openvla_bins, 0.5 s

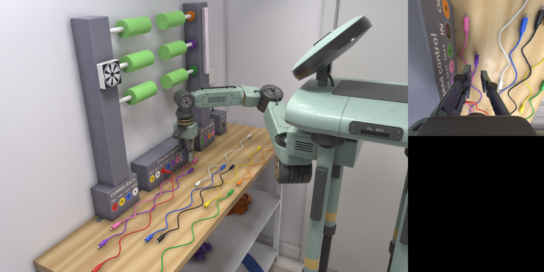R -68 84 1490, 4 91 42, 89 16 -43, 20. Base. Camera 753, -3 -92 -40

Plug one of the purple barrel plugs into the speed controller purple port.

130 142 136 128 140 133 42 128 128 128
